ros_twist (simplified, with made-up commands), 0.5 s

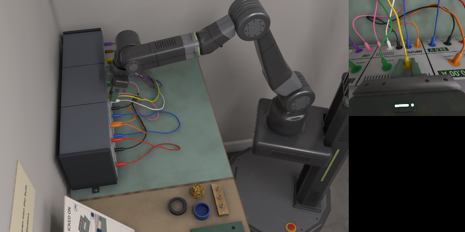R 684 221 147, 31 12 -94, -38 93 0, 21. Base. Camera 263 1071 1130, 15 -63 -77, -97 -22 -1

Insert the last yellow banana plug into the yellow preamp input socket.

twist: {linear: {x: -0.044, y: -0.018, z: 0.048}, angular: {x: 0.02, y: -0.01, z: 0.00}}
gripper: {position: 0.034}
cmd_vel: {linear: {x: 0.000, y: 0.000}, angular: {z: 0.000}}
